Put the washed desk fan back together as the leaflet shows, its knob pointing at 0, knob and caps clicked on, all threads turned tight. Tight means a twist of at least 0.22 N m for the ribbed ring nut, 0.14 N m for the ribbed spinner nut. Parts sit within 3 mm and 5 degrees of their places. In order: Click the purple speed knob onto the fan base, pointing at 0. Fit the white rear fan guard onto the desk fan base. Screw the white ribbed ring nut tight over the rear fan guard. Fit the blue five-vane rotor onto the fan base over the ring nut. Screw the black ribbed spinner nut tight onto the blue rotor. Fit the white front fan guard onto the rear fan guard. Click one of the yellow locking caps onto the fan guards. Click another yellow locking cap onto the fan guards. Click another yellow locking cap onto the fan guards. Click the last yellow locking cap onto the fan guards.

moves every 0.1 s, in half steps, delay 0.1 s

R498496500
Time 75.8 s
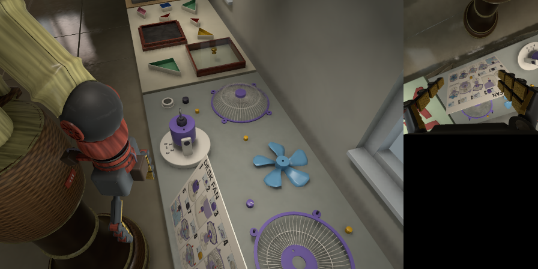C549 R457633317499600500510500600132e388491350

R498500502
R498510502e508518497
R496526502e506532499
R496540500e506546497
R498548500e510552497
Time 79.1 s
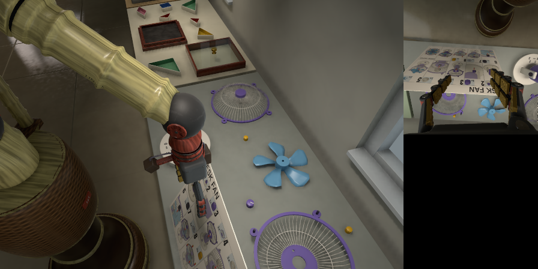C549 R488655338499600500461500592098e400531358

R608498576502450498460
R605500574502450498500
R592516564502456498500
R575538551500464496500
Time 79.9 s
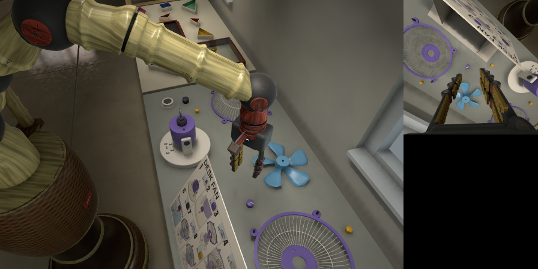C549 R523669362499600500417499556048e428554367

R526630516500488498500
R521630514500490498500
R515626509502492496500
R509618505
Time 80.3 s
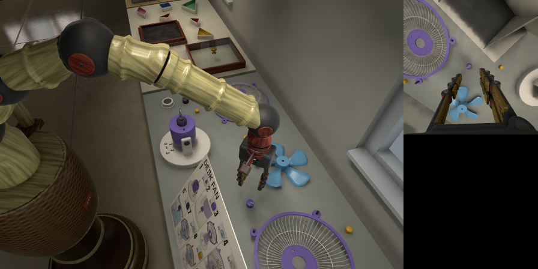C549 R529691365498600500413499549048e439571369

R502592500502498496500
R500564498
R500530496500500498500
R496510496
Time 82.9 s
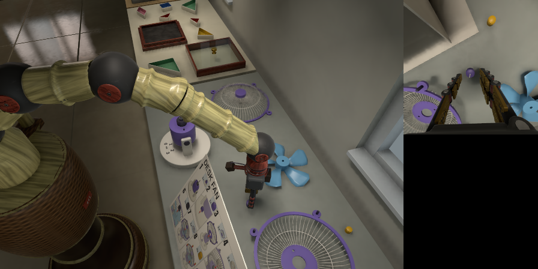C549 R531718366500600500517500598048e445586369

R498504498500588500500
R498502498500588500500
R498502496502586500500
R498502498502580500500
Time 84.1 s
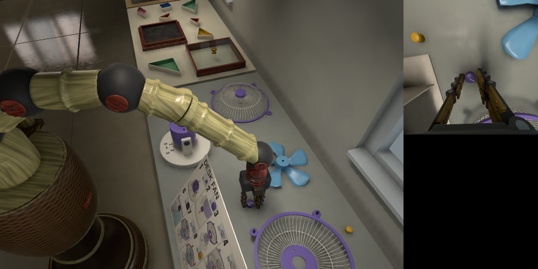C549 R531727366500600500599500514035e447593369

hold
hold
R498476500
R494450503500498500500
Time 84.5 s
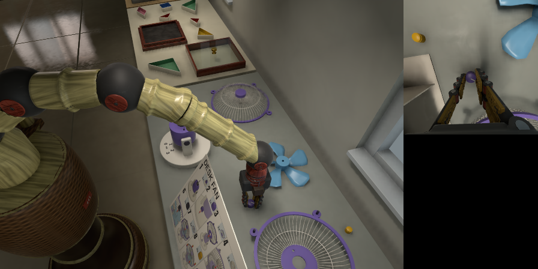C549 R531727366500600500599500514025e447593369

R489416515500488500500
R475398531500476500500
R463390554500460500500
R448394571500444502500
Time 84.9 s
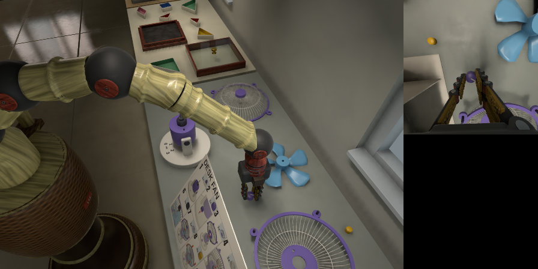C549 R530713369501600500598499522025e443581371

R437402580500434502500
R431408579500430502500
R417426580500422502500
R405444583500412504500
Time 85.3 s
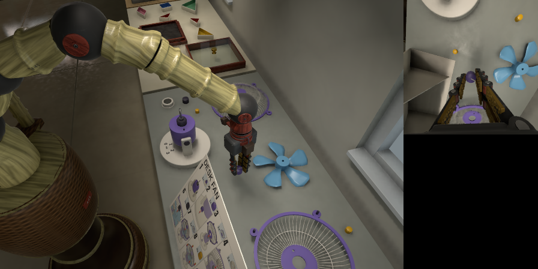C549 R520696382501600500584499555025e432562378

R393462582500406504500
R385472577500404502500
R378478566500402502500
R373478556500402502500
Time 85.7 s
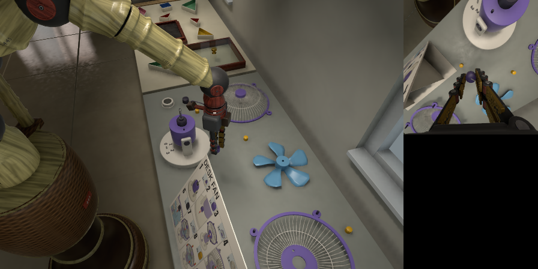C549 R499685400501600500530500595025e418548386

R368482545500402502500
R365488535500406502500
R370498524500412502500
R383508517500422502500
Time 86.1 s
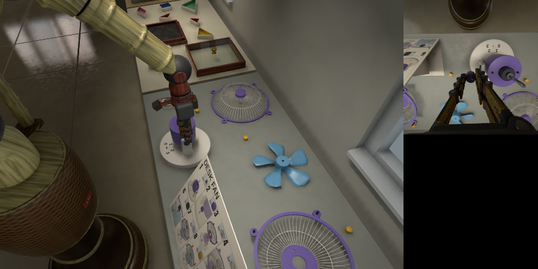C549 R473682410501600500465500593025e402537389

R414536508500444502500
R446566503500466504500
R476598500500484502500
R492610499
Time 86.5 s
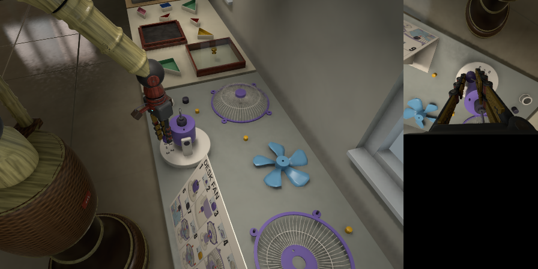C549 R456686413501600500432500573025e396535391

R496594498
R496564498
R496528498
R496506496
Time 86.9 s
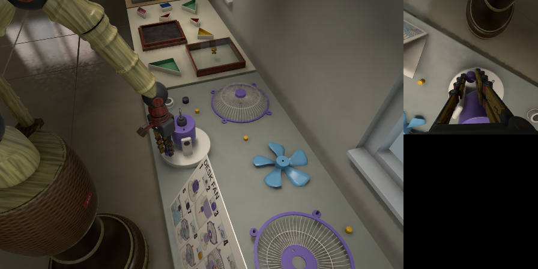C549 R455708413500600500428500570025e407546396

R498496498
hold
hold
hold
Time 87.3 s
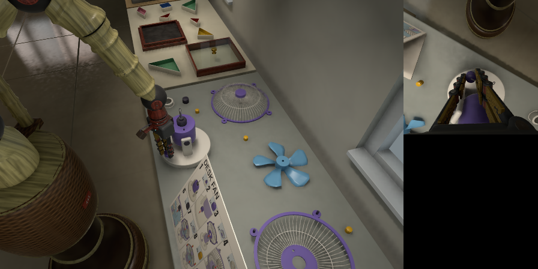C549 R454709413500600500428500570025e407547396

R492500519
R486502542
R480506566
R477510576
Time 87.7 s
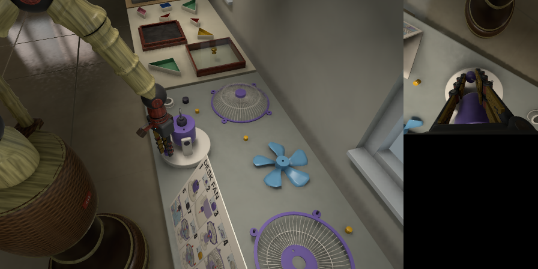C549 R453710417500600500428500570025e407548398

R482520560
R489524535
R495518511
hold
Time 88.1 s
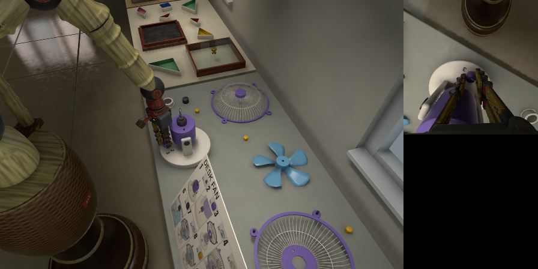C549 R450714429500600500428501570025e407551406

hold
Re517502506
hold
hold
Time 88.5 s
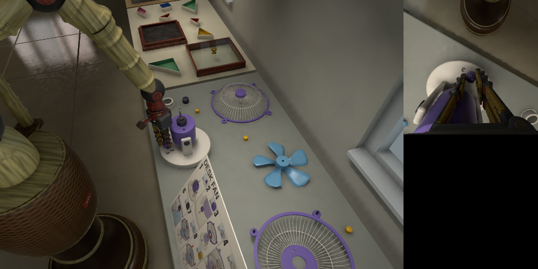C549 R450715429500600500428500570025e408552407

hold
R498502496
R498504496500498500500
R498508498
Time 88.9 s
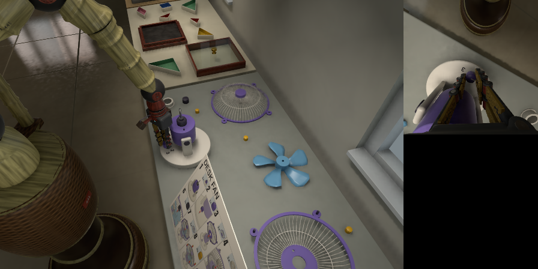C549 R450715429500600500428500570025e408552407

R498506498
hold
hold
hold
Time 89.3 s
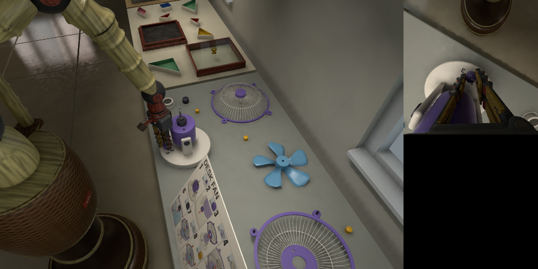C549 R450717429500600500428500569025e409553408

R498504498
R498514498
R498520498
R498518498
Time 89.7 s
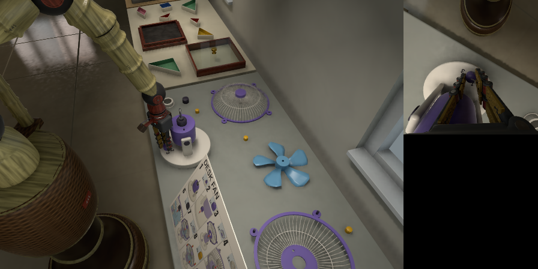C549 R450718429500600500428500569025e410554408

R498514498
hold
hold
R498504498
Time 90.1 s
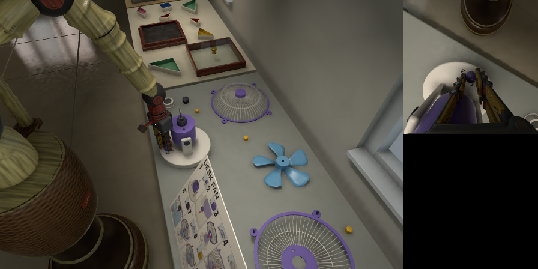C549 R450719429500600500428500569025e411555408

R498494498
R498492498500500500500
hold
hold
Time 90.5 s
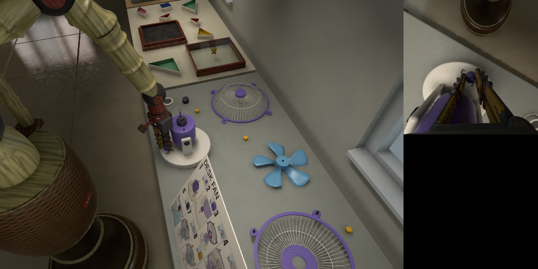C549 R450719429500600500428500569025e410555408

R498492498500500500513
hold
hold
hold
hold
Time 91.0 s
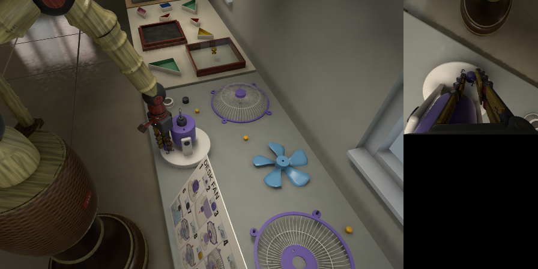C549 R450719429500600500428500569028e410554408

hold
R498496500
R498478498
R498452498
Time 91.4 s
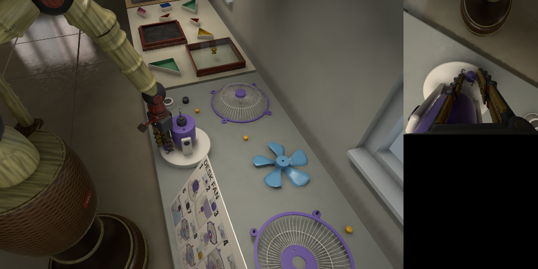C549 R450718429500600500428500569038e410554408

R498416498
R496390498
R498372498
R501368494500504500500
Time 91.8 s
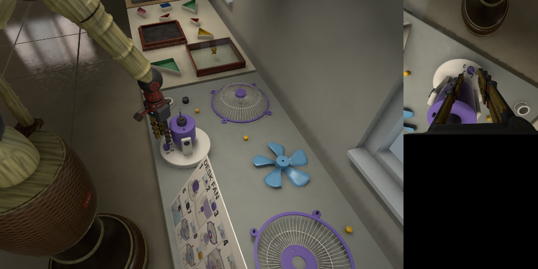C549 R450704429500600500428500569038e402544404

R516378478500518502500
R532394461500534502500
R554416435498554502500
R569428417498570502522
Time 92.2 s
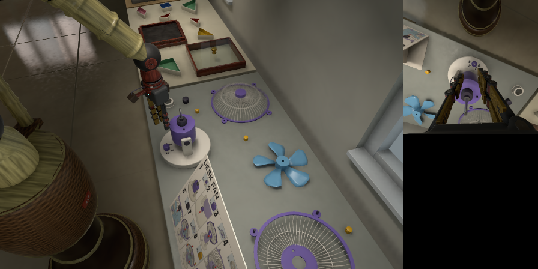C549 R454678424500600501439499580038e391532395

R576434406500580502500
R578434406500584500500
R577434404498584500500
R577436404498584500500
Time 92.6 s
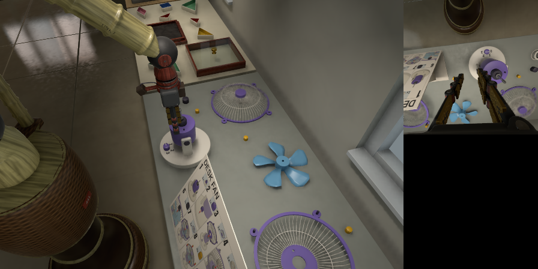C549 R469666407500600501490499599038e391529386

R579442402498584500500
R581450402498586500500
R583468398498588500500
R587484395498590500500
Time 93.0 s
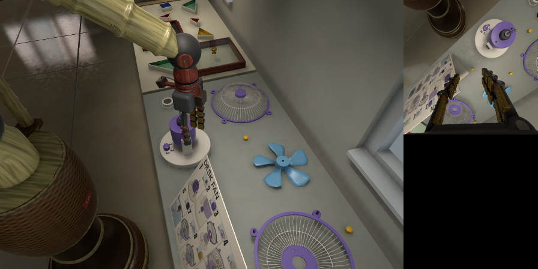C549 R483656390499600501540499592060e396529378

R586494393498592500500
R587496395498592500500
R587496395498592498500
R585498396498592498500
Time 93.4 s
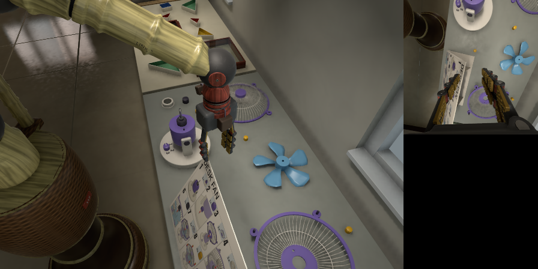C549 R503654367498600501590501543060e408536371

R585500396498592498500
R583506398500588498500
R574528411500576498500
R558556428498562498500
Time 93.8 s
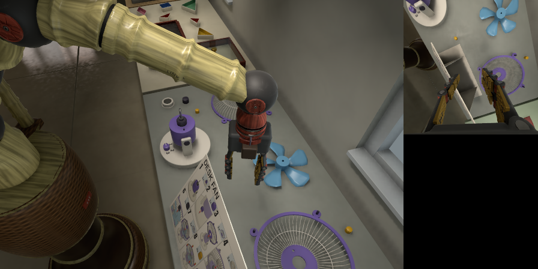C549 R520655346499600501598502482060e421547361

R539592450498546498500
R529616465498532496500
R518632476500520496500
R512632483500514496500
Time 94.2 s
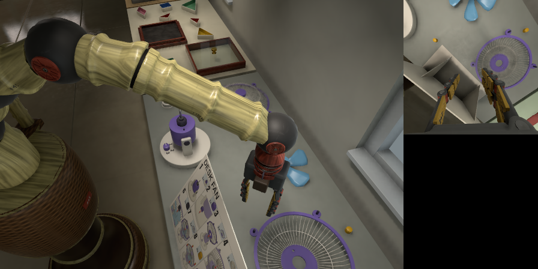C549 R528671337498600501590502456060e432561355

R505628491500508498500
R502620498
R498596500
R498566502
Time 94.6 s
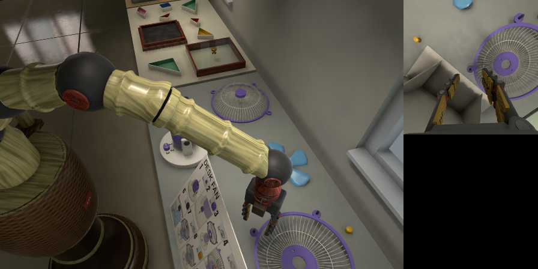C549 R530699334498600501586502449060e440576353

R498530502
R496512502500500498500
R496498500
hold
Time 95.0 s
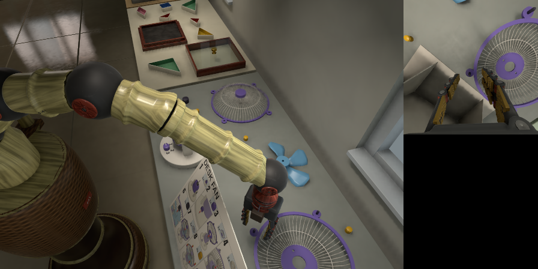C549 R530706335499600501586501449060e442581352

hold
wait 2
R498496502
R498496502
hold
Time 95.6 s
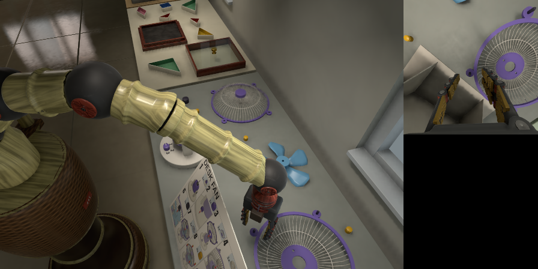C549 R530706335500600501586501449060e441581352

hold
R496518498
R494538499498500500464
R492554499
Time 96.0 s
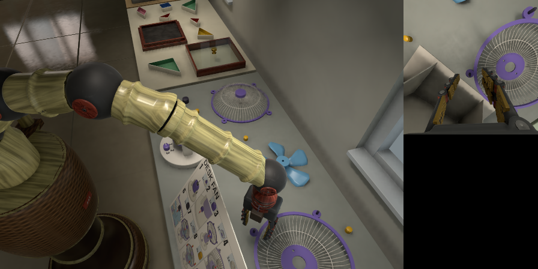C549 R530708335500600501586501449060e442581352

R498544500
R498526498
R498504498
R496482498500500498500
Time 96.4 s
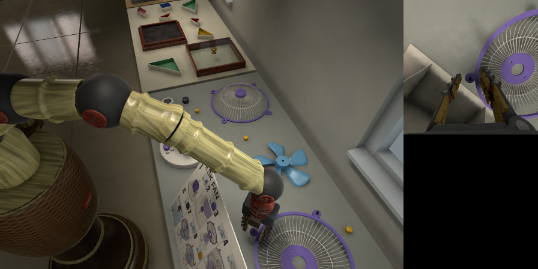C549 R530716335499600500586501449047e444587352

R496468500500500496500
R498452500497500494500
R498446500497500494500
R500448500497500494500
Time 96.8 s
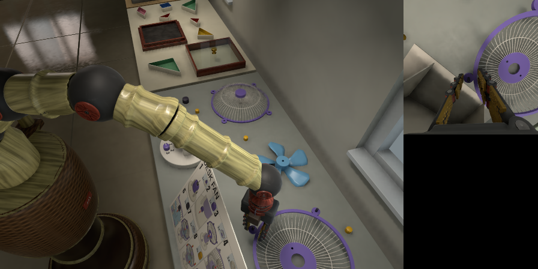C549 R529710335501600499586498449037e442583353

R500456500498500496500
R498474500
R498488500498498498500
hold
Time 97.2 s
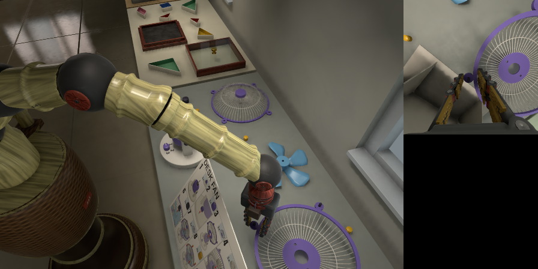C549 R529704335503600498586497449037e440577353

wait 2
R498494498
hold
R498494498498500496500
R498494498
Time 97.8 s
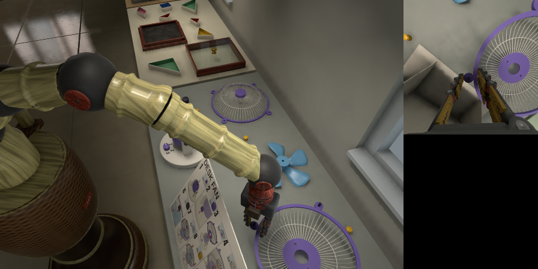C549 R530704335503600498587496450037e440577353

hold
hold
hold
R498474500
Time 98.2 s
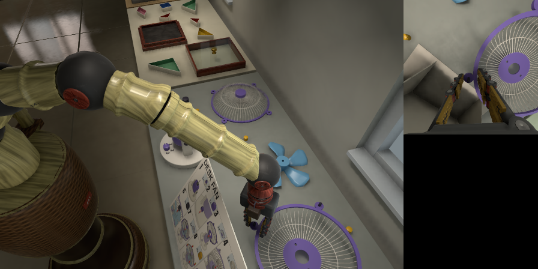C549 R530704335504600497586495450037e439576354

R498448500
R498414500
R494400503
R491390515
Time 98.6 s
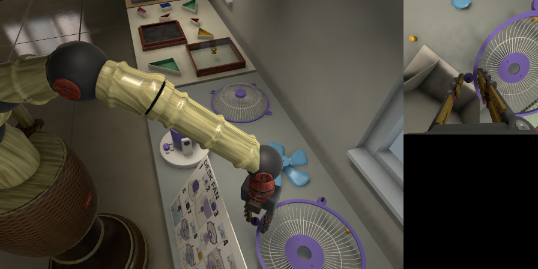C549 R529693335504600497586495450037e437571354

R487392529
R482398544
R479402552
R475406557500500500500
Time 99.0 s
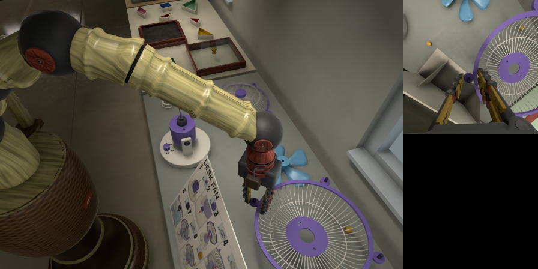C549 R527673341505600497586494450037e430559358

R475406557
R473406557
R471408559
R466416565
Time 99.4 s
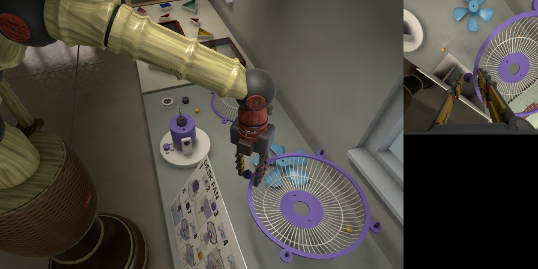C549 R523657351504600497586495450037e422548364

R463428572
R456454583
R450476591
R445494594
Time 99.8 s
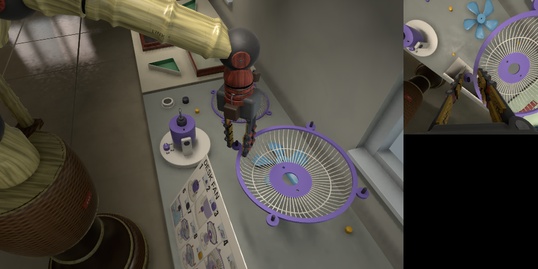C549 R515643368504600497586495450037e413539370

R443496594
R438496590502500500500
R438494588
R436494586
